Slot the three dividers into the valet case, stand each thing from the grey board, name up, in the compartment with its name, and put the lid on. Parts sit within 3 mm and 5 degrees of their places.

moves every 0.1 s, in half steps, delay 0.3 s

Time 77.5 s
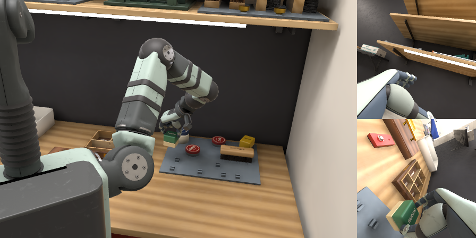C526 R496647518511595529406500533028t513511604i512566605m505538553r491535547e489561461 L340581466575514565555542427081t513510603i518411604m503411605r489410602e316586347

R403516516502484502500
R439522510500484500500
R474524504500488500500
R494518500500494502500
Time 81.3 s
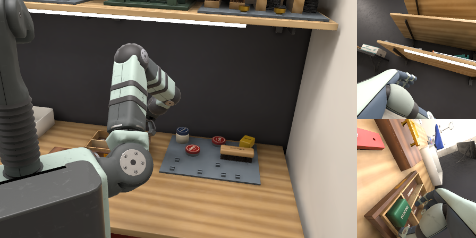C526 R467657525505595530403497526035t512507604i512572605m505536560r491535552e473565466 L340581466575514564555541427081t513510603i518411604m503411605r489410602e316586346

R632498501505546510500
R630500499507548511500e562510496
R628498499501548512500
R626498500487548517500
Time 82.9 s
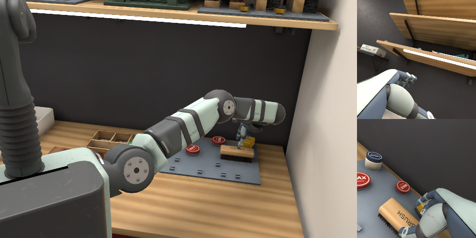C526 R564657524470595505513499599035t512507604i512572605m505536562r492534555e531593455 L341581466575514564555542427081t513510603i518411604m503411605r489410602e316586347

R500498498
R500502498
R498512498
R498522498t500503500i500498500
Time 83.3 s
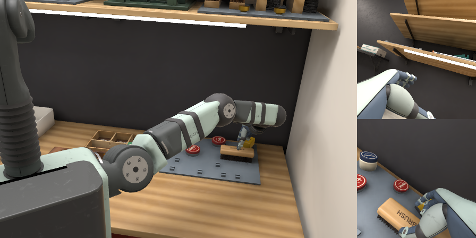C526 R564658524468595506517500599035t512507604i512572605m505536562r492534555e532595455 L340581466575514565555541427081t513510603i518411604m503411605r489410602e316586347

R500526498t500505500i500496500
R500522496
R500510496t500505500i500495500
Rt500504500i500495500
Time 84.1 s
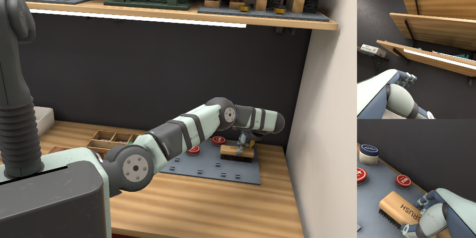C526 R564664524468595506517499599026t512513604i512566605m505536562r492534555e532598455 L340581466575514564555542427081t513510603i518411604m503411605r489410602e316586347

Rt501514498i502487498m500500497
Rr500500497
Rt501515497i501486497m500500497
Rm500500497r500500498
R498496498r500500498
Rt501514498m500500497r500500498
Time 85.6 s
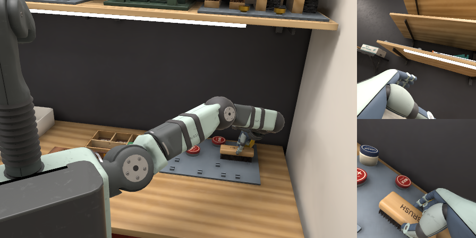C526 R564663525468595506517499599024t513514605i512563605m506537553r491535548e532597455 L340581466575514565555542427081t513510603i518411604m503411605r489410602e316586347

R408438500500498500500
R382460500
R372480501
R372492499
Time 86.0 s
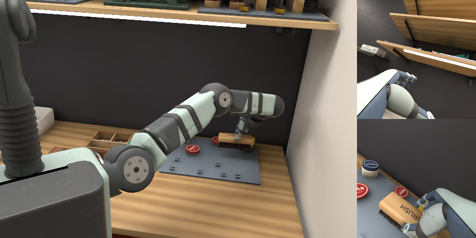C526 R559649525468595506517499599024t513514605i512563605m506537553r491536547e526585457 L341581466575514565555542427081t513510603i518411604m503411605r489410602e316586347

R374496500e386464521
R374496500500498500500e387474515
R372498499
R372498501
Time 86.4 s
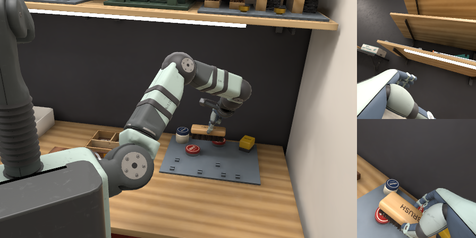C526 R532643526469595506516499599024t513514605i512563605m506537553r491536547e501569464 L340581466575514565555541427081t513510603i518411604m503411605r489410602e316586347

R374498502
R374498502
R374498502
R374498502500498500500e396508469
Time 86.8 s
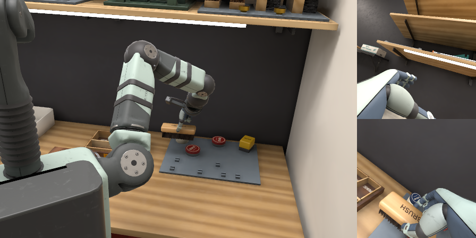C526 R504643527469595506515499599024t513514605i512563605m506537553r491536547e476563465 L340581466575514565555541427081t513510603i518411604m503411605r489410602e316586347

R374496502e398514463
R374498502e406518460
R376502502e421514455
R384510502e449504458
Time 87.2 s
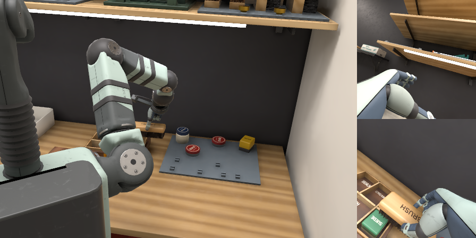C526 R475643528469595506515499599024t513514605i512563605m506537553r491536547e453563459 L340581466575514565555542427081t513510603i518411604m503411605r489410602e316586347

R400516501e476494468
R432522499e495494486
R468524500e506498504
R490518501e511498511
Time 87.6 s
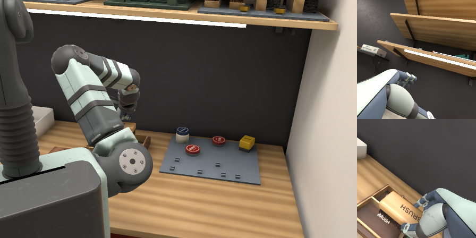C526 R448645528469595505515499599024t513514605i512563605m506537553r491536547e436565450 L340581466575514565555541427081t513510603i518411604m503411605r489410602e316586346

R500510500e511498509
hold
hold
hold
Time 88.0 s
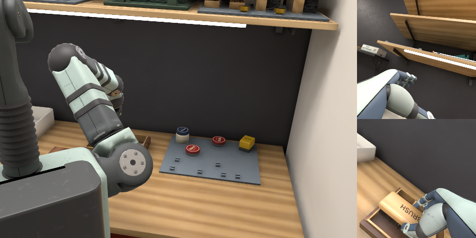C526 R438649529469595505515499599024t513514605i512563605m506537553r491536547e436563448 L340581466575514565555542427081t513510603i518411604m503411605r489410602e316586346

hold
hold
hold
R504500500
hold
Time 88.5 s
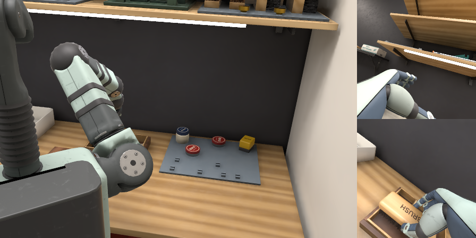C526 R438650529469595505514499599024t513514605i512563605m506537553r491536547e437563449 L340581466575514565555542427081t513510603i518411604m503411605r489410602e316586346

R504500498
R504500498
hold
hold
R504506498
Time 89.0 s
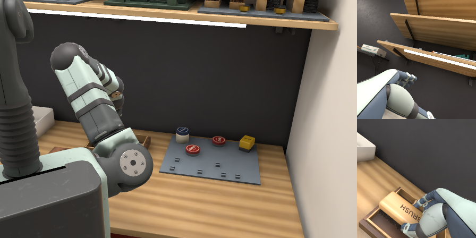C526 R438650529469595505514499599024t513514605i512563605m506537553r491536547e437563449 L340581466575514565555541427081t513510603i518411604m503411605r489410602e316586346

R504514496e511500513
R504526496e517502519
R504536498e509512523
R504542498500498500500
R502540498
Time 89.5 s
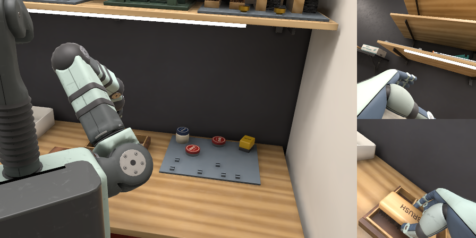C526 R438652529469595505514499599024t513514605i512563605m506537553r491536547e438563450 L340581465575514565555542427081t513510603i518411604m503411605r489410602e316586346

R500530498
R502518500
R502508500
R502500498
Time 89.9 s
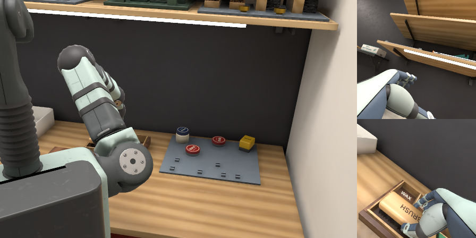C526 R439661528469595505513499599024t513514605i512563605m506537553r491536547e439566455 L340581466575514565555541427081t513510603i518411604m503411605r489410602e316586347

R502498498
hold
hold
R502502498
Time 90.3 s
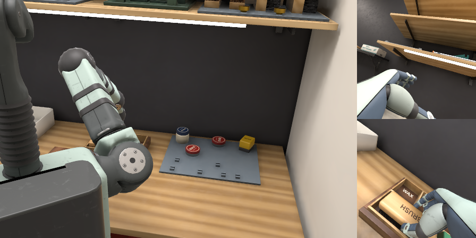C526 R439663529469595505514499599024t513514605i512563605m506537553r491536547e439568456 L340581466575514565555542427081t513510603i518411604m503411605r489410602e316586346

R502506498t501511498i501490498
Rt500504500i500497500
R502498500t500499500i500501500
hold
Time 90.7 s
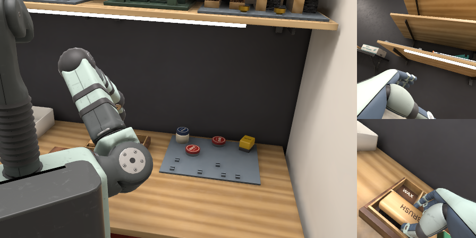C526 R439664529469595505514499599024t513514605i512563605m506537553r491536547e439568456 L340581465575514565555542427081t513510603i518411604m503411605r489410602e316586346

R502498498t500499500
Rt500499500i500501500
Rt500497500i500503500
Rt500496500i500504500
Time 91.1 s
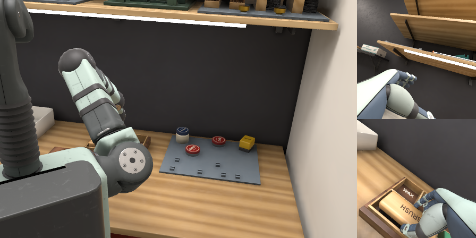C526 R439664529469595505514499599026t512512605i512565606m506537553r491536547e439568456 L340581465575514565555542427081t513510603i518411604m503411605r489410602e316586346

Rt500497500
R502492500t500499500m500499504r500499504
R502478500m500499506
R510460499504504496500t500498500i500503500m500499506r500499504
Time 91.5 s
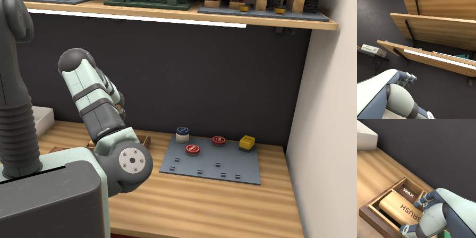C526 R439664528469595505514499599030t512510605i512568605m506537553r491536547e439568456 L340581465575514565555541427081t513510603i518411604m503411605r489410602e316586347

R532442500509510487500t500494500i500506500m500500505r500499504e502466464
R560438504513514481500t500491500i500509500m500500504r500499504e510466467
R592454508513512481500t500491500i500509500e517478487
R615474512511512483500
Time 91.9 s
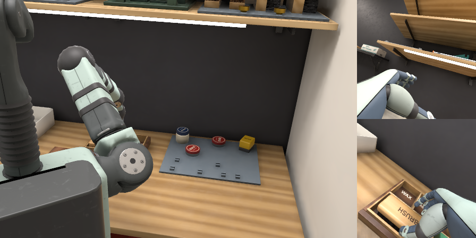C526 R439659529470595507515498599032t512509605i512570605m506536558r492535551e439566453 L340581466575514565555541427081t513510603i518411604m503411605r489410602e316586346

R625488514509512485500r500500501
R625496514509510485500
R623500514509510483500
R623500512509512481500
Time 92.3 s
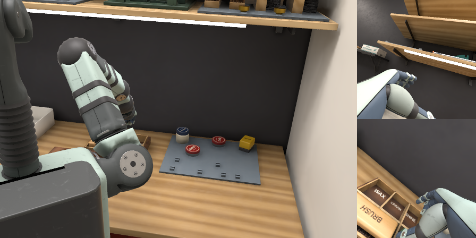C526 R458649530484597518523486596047t512499605i512580606m506536562r492534555e443560450 L340581465575513565555542427081t513510603i518411604m503411605r489410602e316586346

R623500512511512481500
R621500514509512483500e538522539
R623500514503512484500e542524539
R623500514497512486500
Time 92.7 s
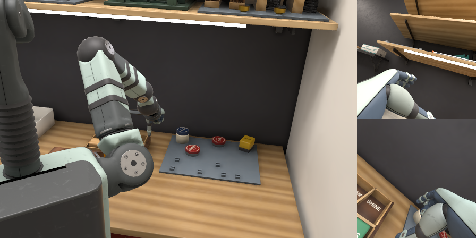C526 R486649534499597525528476593048t512498605i512581606m506536562r492534555e452561457 L340581466575514565555542427081t513510603i518411604m503411605r489410602e316586347

R623498516489512487500
R623498516483512489500
R623498516481512491500
R623498516481512491500
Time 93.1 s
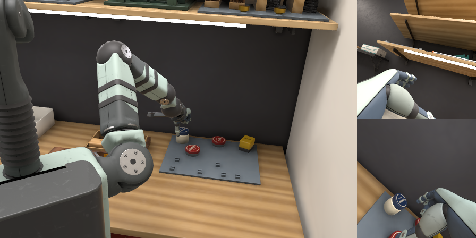C526 R513649537513595527533470590048t512498605i512581606m506536562r492534555e463565465 L340581466575514565555542427081t513510603i518411604m503411605r489410602e316586347

R623498516481512491500
R623500516482512493500
R623504516484512493500
R615512516482510493500
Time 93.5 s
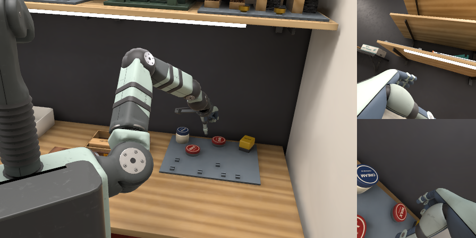C526 R540649541522597511540481590048t512498605i512581606m506536562r492534555e479571471 L340581466575514565555542427081t513510603i518411604m503411605r489410602e316586347

R599524515480510493500
R571528511483510491500
R538526507486510493500
R510520503492506495500
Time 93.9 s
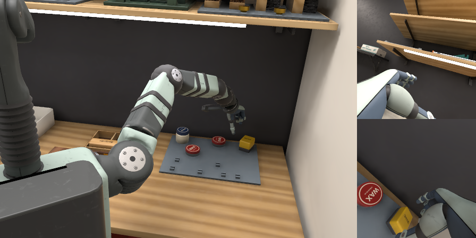C526 R567651544527596495547492588048t512498605i512581606m506536562r492534555e498584474 L340581466575514565555542427081t513510603i518411604m503411605r489410602e316586347

hold
hold
hold
hold
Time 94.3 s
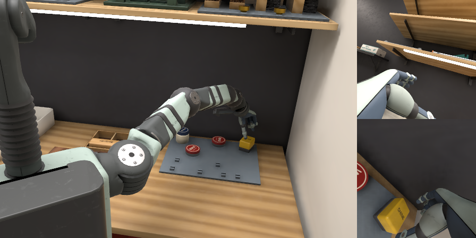C526 R578657545530594482553500585048t512498605i512581606m506536562r492534555e509599475 L340581466575514564555542427081t513510603i518411604m503411605r489410602e316586347

hold
hold
R496496498
hold
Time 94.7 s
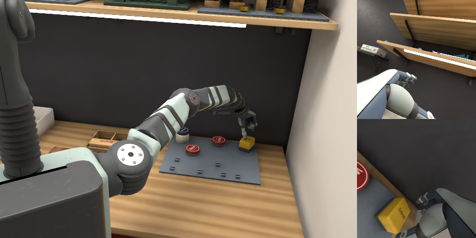C526 R577658545530594482552500585048t512498605i512581606m506536562r492534555e509599475 L340581466575514565555542427081t513510603i518411604m503411605r489410602e316586347

hold
hold
R498510496
R496522496500500502500t500501500i500499500
